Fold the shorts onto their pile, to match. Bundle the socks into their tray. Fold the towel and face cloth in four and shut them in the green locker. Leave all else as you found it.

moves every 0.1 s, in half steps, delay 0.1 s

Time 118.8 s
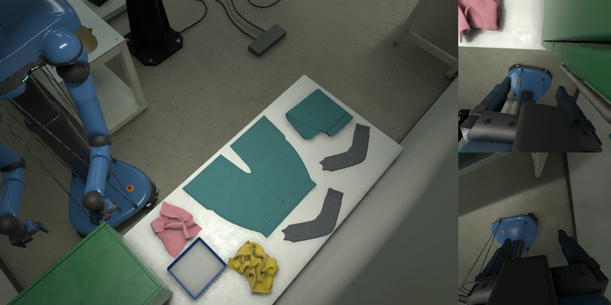C564 R304885335500600500421500439094e278851407 L380885359500600500420500439094e370846435

hold
L518494518498500498500
L547484544494500495500
L566478560491500495500
L570478562491500493500
L570478562491500491500
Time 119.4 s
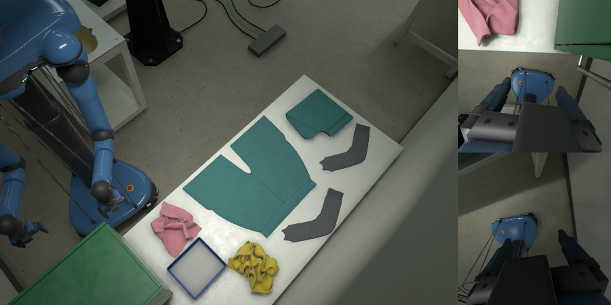C564 R304885335500600500421500439094e278851407 L395880372505600493420499439094e371849446

L570476562493500493500
L570476560493500493500
L568478560491500493500
L568478562491500491500
L570478562493500491500
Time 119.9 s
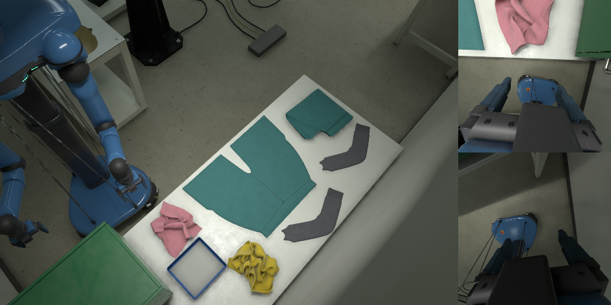C564 R304885335500600500421500439094e278851407 L412874387510598485420499440094e370851459

L570478562493500493500
L570476560493500493500
L570476560491500491500
L570478560491498491500
L570478560493498493500
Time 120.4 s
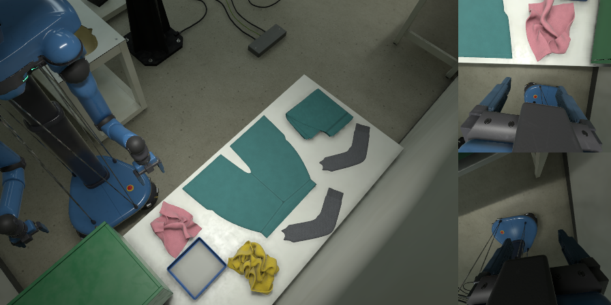C564 R304885335500600500421500439094e278851407 L431868404517596477420499440094e369851464

L570476562493500493500
L551482546495500493500
L524492519
hold
hold
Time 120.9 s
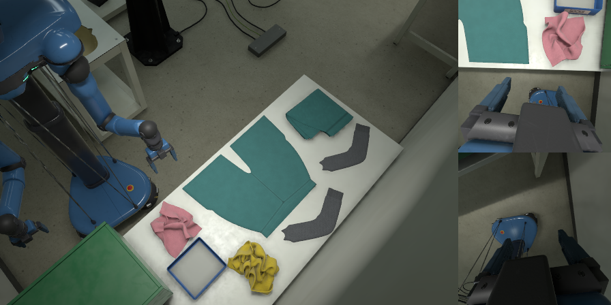C564 R304885335500600500421500439094e278851407 L442865414521594473420500440094e371851464

hold
hold
hold
B500503500
B500507501
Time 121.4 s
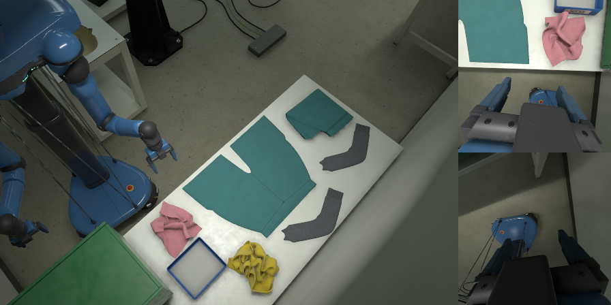C564 R304885335500600500421500439094e278851407 L442865414521594473420500439094e371851464

B500511501
B500516502
B500521503
B500525503
B500528503
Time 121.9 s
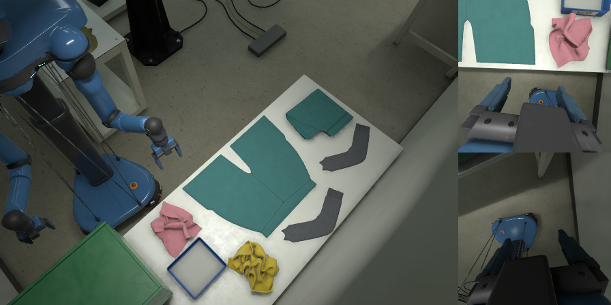C564 R313885341500600500421500439094e286851413 L450865421521594473421500439094e379851470

B500532504
B500536504
B500540504
R502498502 B500544505
B499547506
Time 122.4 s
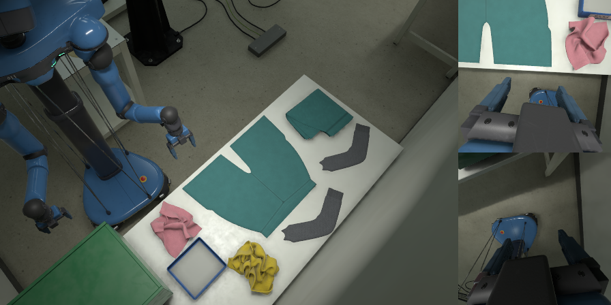C564 R333885356500600500422500437094e303851425 L469864438522594474422500437094e395851484

B499549506
B500551506
B500554506
B500556506
B500557507
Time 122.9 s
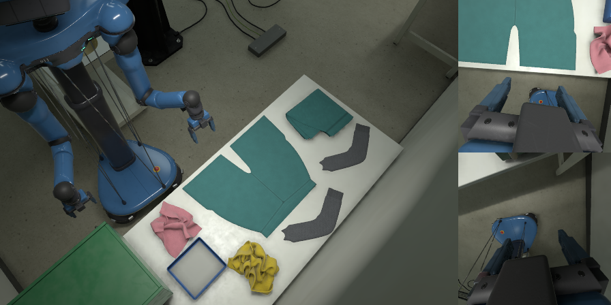C564 R356885373500600500424500436094e327851443 L490864457522594474423500436094e417851504

B499558507
B499560507
B500561507
B500561507
B499560507
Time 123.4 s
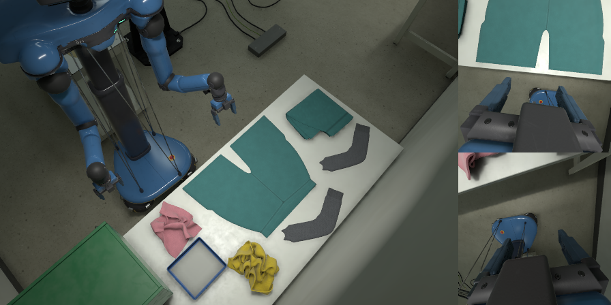C564 R385885395500600500425500433094e353851464 L516865483523594475425500434094e442851528

B499560507
B500559507
B500558507
B500557507
B500555506
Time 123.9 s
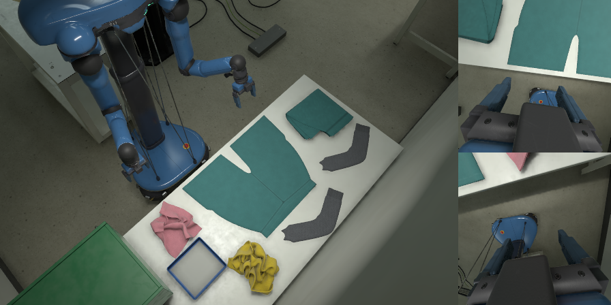C564 R415885419500600500427500431094e379851485 L544865511523594475427500431094e465851551

B500554506
B499551506
B499548506
B500545506
B500542505
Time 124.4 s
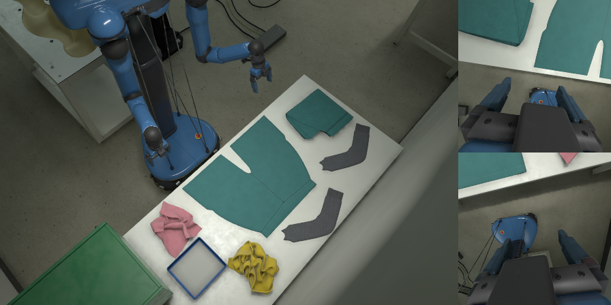C564 R435885436500600500429500430094e400851504 L562865532524594476429500430094e485851572

B500539504
B500535504
B500531504
B500527503
B500523502
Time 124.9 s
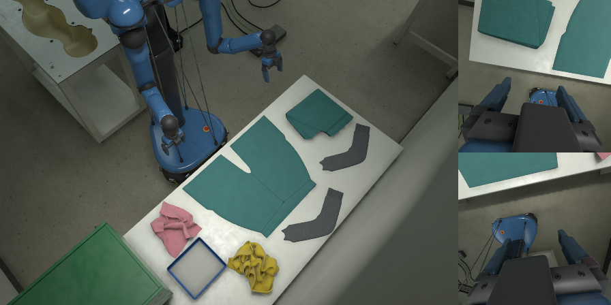C564 R450885450500600500430500429094e414851517 L576865547524594476430500429094e498851586

B500519502
B500514502
B500510502
B500505501
hold
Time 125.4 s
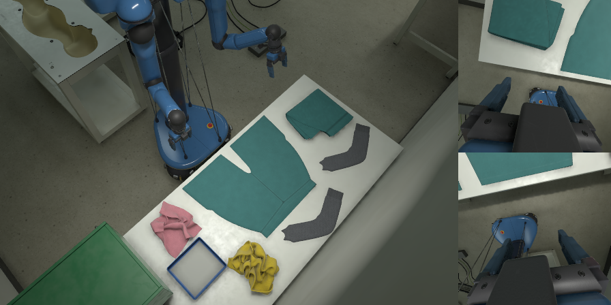C564 R456885455500600500430500428094e419851521 L581865553524594476430500428094e503851592

hold
R504474468493500493500
R509460457489500491500
R507476477
hold
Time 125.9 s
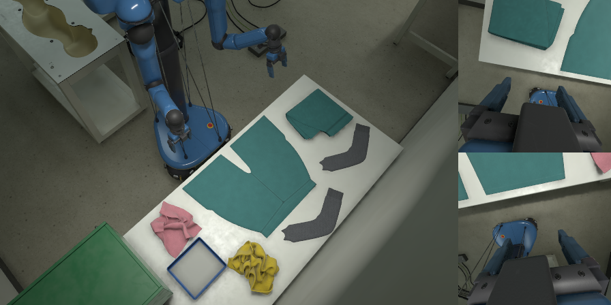C564 R456880449504600495430500428094e421852518 L580865552525594476430500428094e503851592

R500500500
hold
R501496494498500498500
R519480470491500489500
R538464444484500482500
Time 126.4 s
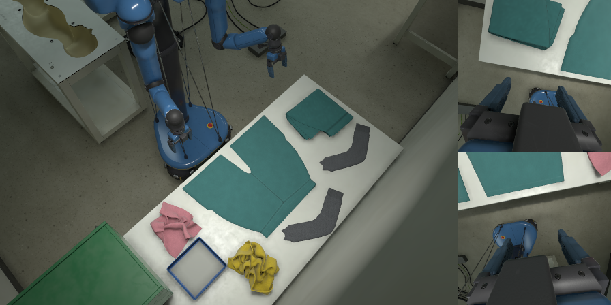C564 R459877444510599490430500428094e422852517 L580865552525594476430500428094e503851592

R543452438484500482500
R539448442488500485500
R534446443489500487500
R532444445487500489500
R532444445487500489500
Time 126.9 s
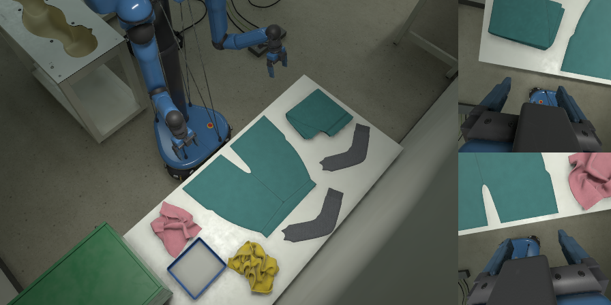C564 R469864430522595479430500428094e428850503 L581865552524594476430500428094e503851592

R534444445487500487500
R534446445487500487500
R532450449489500489500
R519468470
R505488491498500498500
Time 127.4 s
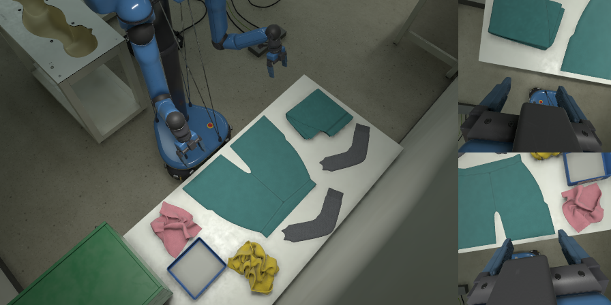C564 R477851416531591471430501428094e433847491 L581865552524594476430500428094e503851592

R500498500
hold
hold
hold
B501501498
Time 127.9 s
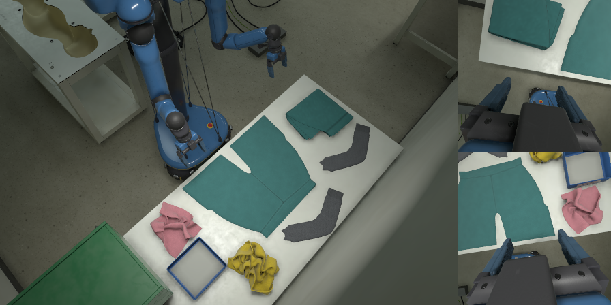C564 R477851417531590471430501428094e433847491 L580865552524594476430500428094e503851592

B505504492
B510508483
B516512474
B521516466
B526519459
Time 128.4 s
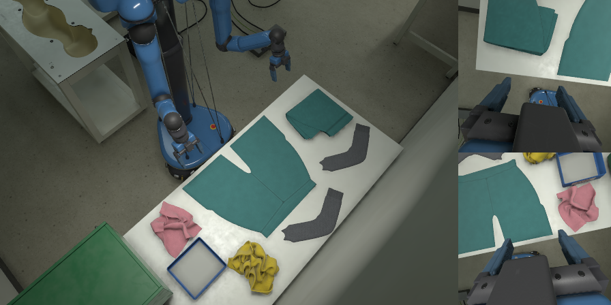C564 R472850413528590468424501435094e435847491 L588864538522594474424500435094e513851586

B530522452
B533524446
B535525442
B537526440
B538527438
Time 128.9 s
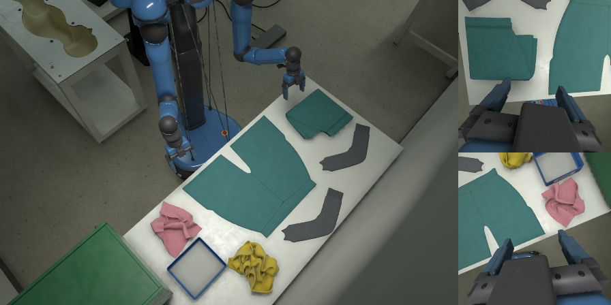C564 R461851406521590462412501453094e442847490 L601864503516594470412500453094e537851567

B538527438
B537527439
B536526442
B534524445
B530522450
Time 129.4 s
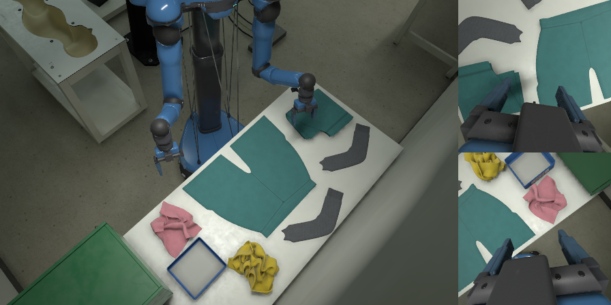C564 R449851401512590459403501474094e448847488 L607865464509594467403500474094e559851540

B526519457
B522516464
B517513471
B511510480
B506505489
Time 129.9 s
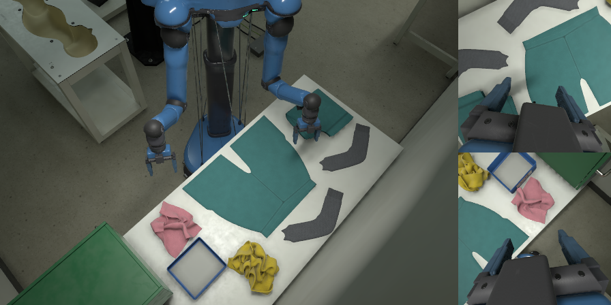C564 R442851399507590458401501485094e451847486 L606865446505594467401500485094e568851524

hold
hold
hold
hold
hold
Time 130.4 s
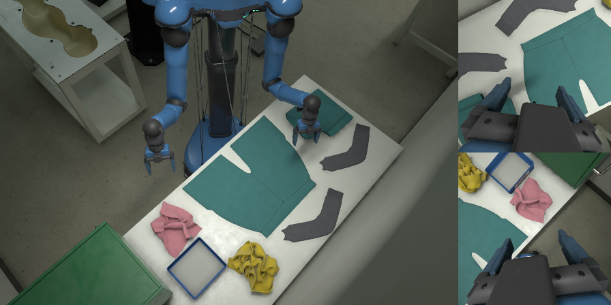C564 R441851400507590458401501485094e451847486 L605864445505594466401500486094e568851523

hold
R502502500 L502504500
R500512502e500514500 L500512502e500514500
R498528502e500530498 L498528502e500532498
R498542500e500542500 L498542500e500542500
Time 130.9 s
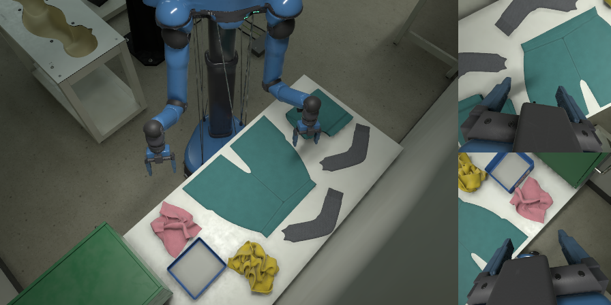C564 R441854400507590458401501485094e451850486 L606868445505594466401500486094e568855524

R500552498e501544506 L500550498e498542504
R500550500e501542506 L500548500e498540504
R500542500e500540502 L500544500e498540502
R500536500e500540498 L500538500e500540500
R500538500e500540498 L500538502e500540498
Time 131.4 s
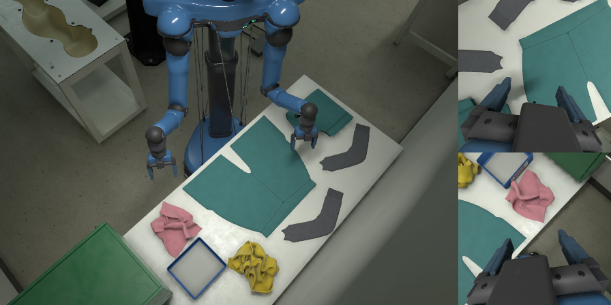C564 R441868400507590458401501485094e452862487 L606882445505594466401500486094e567866524

R500538500e500540500 L500538500e500540498
R500536500e500540498 L500534500e502540498
R500524500e499536492 L500524500e505538492
hold
hold
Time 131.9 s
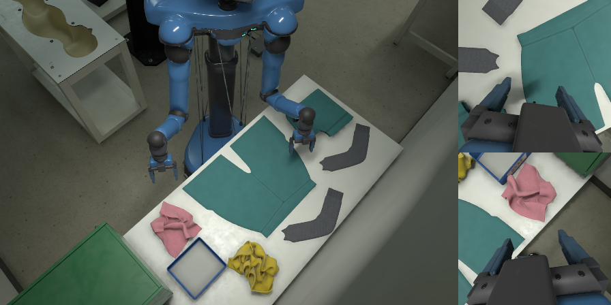C564 R441875400507590458401501485094e451871486 L606889445505594466401500486094e568876523

R500500502
L500502502
hold
hold
B500499504
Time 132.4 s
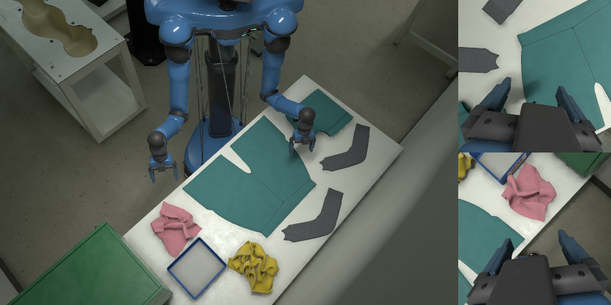C564 R441875400507590458401501485094e451871486 L606889445505594466401500486094e568875523

B500496512
B500494521
B500492528
B501490536
B501488543
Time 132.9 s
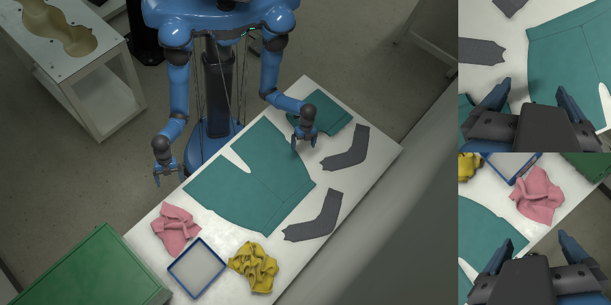C564 R450875394511590458403501477094e453871480 L610889454508594467403500477094e566875528

B501487550
B501485556
B502483562
B502482567
B502481571
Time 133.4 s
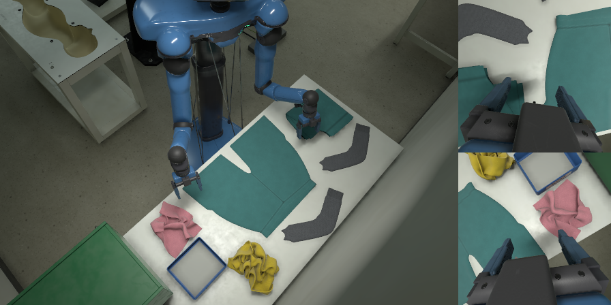C564 R480875381521590463412501453094e460871467 L620889479516594470412500453094e559875539

B502480575
B502479578
B502478579
B502478581
B503478581
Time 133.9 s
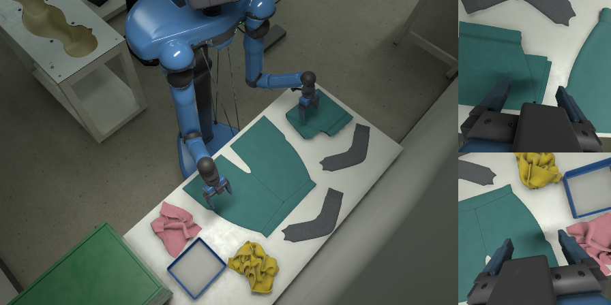C564 R514875376530590470428501431094e473871452 L622889508524594475428500431094e546875550

B503478580
B502479579
B502480577
B502480574
B502481570
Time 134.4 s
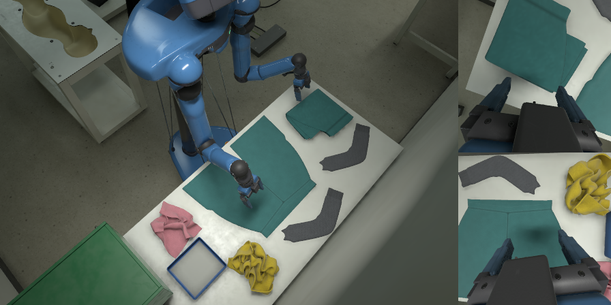C564 R555875382538590481454501411094e490871442 L615889542530594484454500411094e530875557

B502482566
B501484561
B501485555
B501487548
B501489541
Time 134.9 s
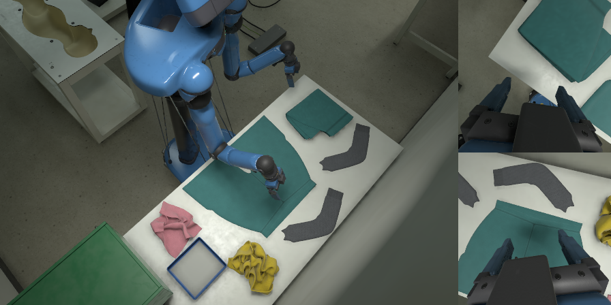C564 R578875393541590489473501404094e504871437 L605889561533594491472500404094e518875559

B501491534
B500492527
B500495519
B500497510
hold
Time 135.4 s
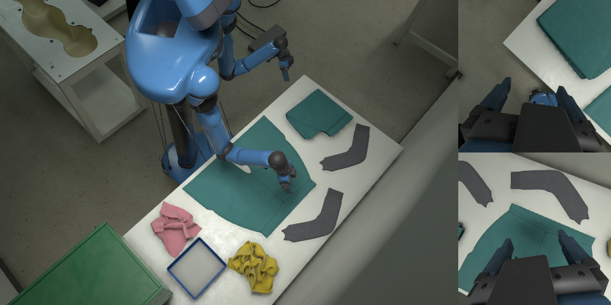C564 R588875399542590493482501402094e510871437 L599889569534594494481500402094e513875559

hold
hold
R506508503502508502461 L493504487500498502461
R513516506504518504500 L485510472500498504500
R515518506506520505500 L482512466501498506500
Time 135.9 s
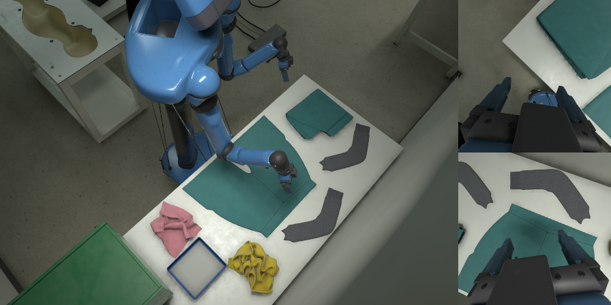C564 R589877399540591491475502403094e511871437 L597890566532595494482500402087e511875558

R515518506506520505500 L484512466501496506500
R517520508506524505500 L482512466499496506500
R519522508508524505500 L480512464499498506500
R519524508508526505500 L478514459501498506500
R519524508507528507500 L477516457501496506500
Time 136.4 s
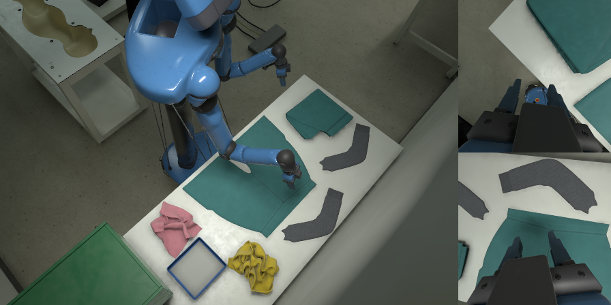C564 R595883402532594489451506413055e514870438 L591894555526596496486500401055e506876558

R521526510507528507500 L477516455499496508500
R523528511507530507500 L475516451499496508500
R523528511507532507500 L474518449499494508500
R525528513509532507500 L472518449499494508500
R525530513509532507500 L472518449501496510500
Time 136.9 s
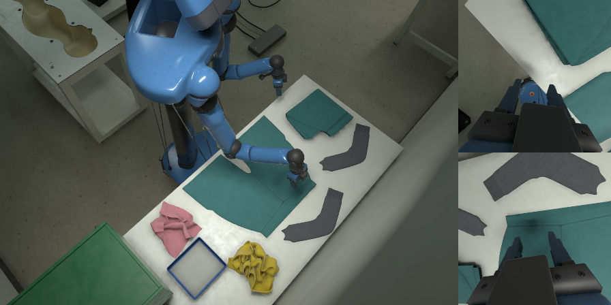C564 R601891404523597488429508430055e520868438 L585898542520598497490499400055e503876558

R525530513509532507500 L474518447501496510500
R525530511509534507500 L474518445499496508500
R525528511509534507500 L474518447499496508500
R523528513507532507500 L473518451499496508500
R521528512507530507500 L475516453499496508500
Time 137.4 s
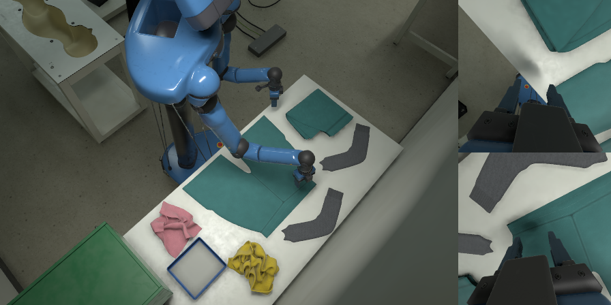C564 R608900408511599491409506459055e528864438 L577904526511599499495500400055e503876559

R521524512508528505500 L475516453499496508500
R523524513508526505500 L477514455499496508500
R521524510508526505500 L478514459499496508500
R519520508508524505500 L480514462499496508500
R517518510508522505500 L480512462499498506500
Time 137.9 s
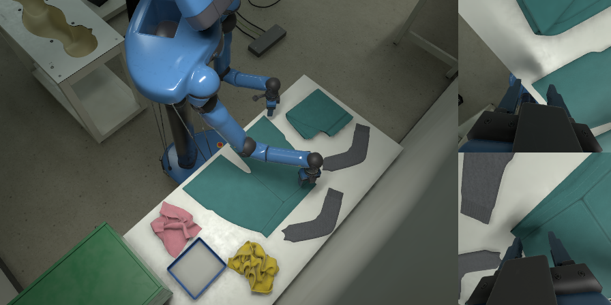C564 R614907411504600496401503483055e535860436 L571908514504600500499500400055e506876558

R515518510506522505500 L482510464499498506500
R515518508506520505500 L483510468499496506500
R515516508506518505500 L485510472
R508508505502512502500 L490506483500498502500
R502502502 L497502494500500502500
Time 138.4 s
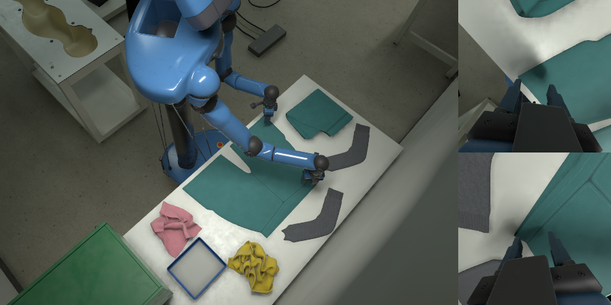C564 R617911413499600500400499499055e541856435 L567911507501600500501500400055e508876556

hold
hold
R500518500 L500516498
R500536500 L500536496
R500542500 L499542494
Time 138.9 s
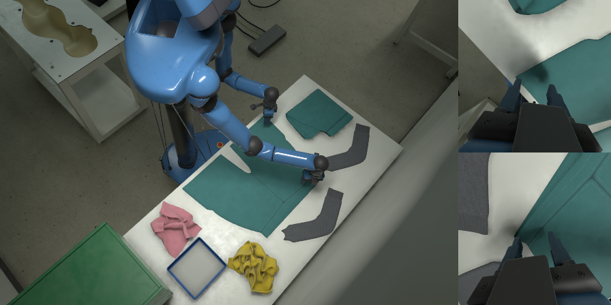C564 R617915413500600500400500499055e541856436 L567915507500600500501500400055e508876556

R500538500502498498500 L499538494
R500522500 L500522498
L500506500
hold
hold
